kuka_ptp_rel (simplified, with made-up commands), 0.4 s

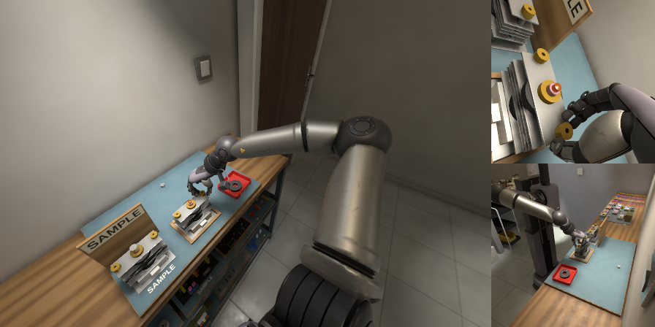R joints 153 59 17 112 126 33 157, 476 -208 122, 0 0 -100, 73 68 0, 23, tips 13 22 104, 20 57 105, 4 57 105, -8 34 50. Torso joints 764. Base. Camera 111 -59 583, 54 -51 -67, -69 -73 0

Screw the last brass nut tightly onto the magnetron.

PTP_REL {A1 -23.24, A2 -3.12, A3 22.71, A4 -20.34, A5 19.14, A6 29.59, A7 -51.83}
GRIP(24.4)
SET_middle({middle_x 1.0, middle_y 0.5, middle_z 0.1})
SET_ring({ring_x 0.1, ring_y -0.1, ring_z 2.8})
